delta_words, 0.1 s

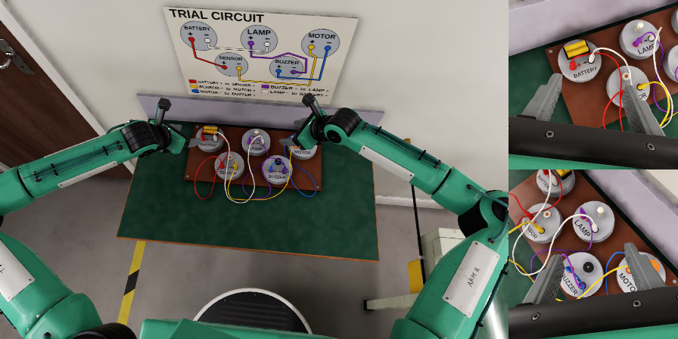R 108 837 512, -52 76 38, 58 -1 81, 70. L -207 836 505, 37 77 52, 81 0 -59, 70. Camera 1047, 0 91 42, 100 1 0

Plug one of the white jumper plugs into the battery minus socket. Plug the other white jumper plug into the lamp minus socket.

done
